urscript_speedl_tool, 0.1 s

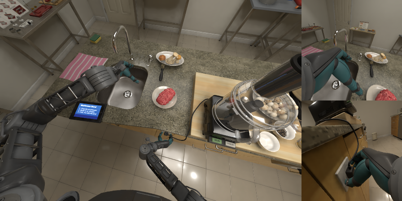R 121 830 88, 32 61 73, 94 -14 -30, 52, tips 15 14 124, 21 82 125, 4 79 125, -13 80 122. L -93 437 364, 57 79 22, 36 0 -93, 96, tips 15 12 123, 21 -104 125, 4 -106 126, -13 -107 122. Base. Camera 1599, 0 91 42, 100 0 0

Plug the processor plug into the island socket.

speedl(in_tool([-0.032, 0.013, -0.077, 0.00, 0.02, -0.05]), a=5) # right
rq_move(115) # right
set_thumb([0.000, 0.000, 0.000]) # right
set_index([0.009, 0.000, -0.001]) # right
set_middle([0.000, 0.000, 0.000]) # right
set_ring([0.000, 0.000, 0.000]) # right
speedl(in_tool([0.000, 0.000, 0.000, 0.00, 0.00, 0.00]), a=5) # left
rq_move(0) # left
set_thumb([0.000, 0.000, 0.000]) # left
set_index([0.000, 0.000, 0.000]) # left
set_middle([0.000, 0.000, 0.000]) # left
set_ring([0.000, 0.000, 0.000]) # left
set_base([0.000, 0.000, 0.00])
